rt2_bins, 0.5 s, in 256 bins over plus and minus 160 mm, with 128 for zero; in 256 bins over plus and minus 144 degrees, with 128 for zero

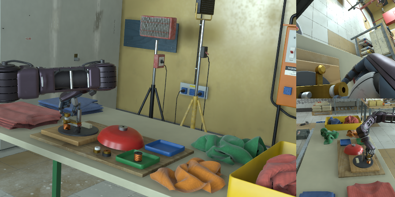R 501 3 104, 19 18 -97, -69 72 0, 12, tips 14 23 104, 13 57 106, 5 37 52, -9 36 47, -18 35 42. Base. Camera -644 -1062 505, 84 51 -20, 53 -84 7

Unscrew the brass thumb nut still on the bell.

0 128 129 128 128 128 88 198 128 125 128 128 131 128 128 128 128 128 128 128 128 128 128 128 128 128
